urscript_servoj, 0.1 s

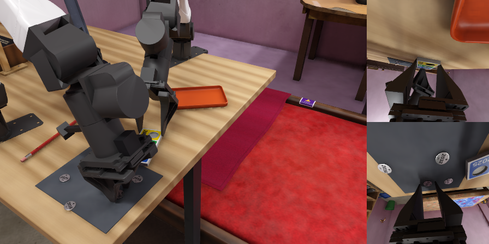R joints 15 13 114 31 90 -1, 408 -210 15, 35 9 -93, -26 96 0, 33. L joints 53 14 124 -3 86 -4, 315 -51 14, 37 -60 -71, 85 53 0, 49. Camera 754 -385 421, -58 57 -58, 71 70 -2
servoj([0.2549, 0.2351, 1.9945, 0.5428, 1.5696, -0.0112]) # right
rq_move(144) # right
servoj([0.9218, 0.2529, 2.1577, -0.0474, 1.5016, -0.0647]) # left
rq_move(88) # left

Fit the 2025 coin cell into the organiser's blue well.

servoj([0.2570, 0.2357, 1.9938, 0.5423, 1.5669, -0.0096]) # right
rq_move(195) # right
rq_move(103) # left
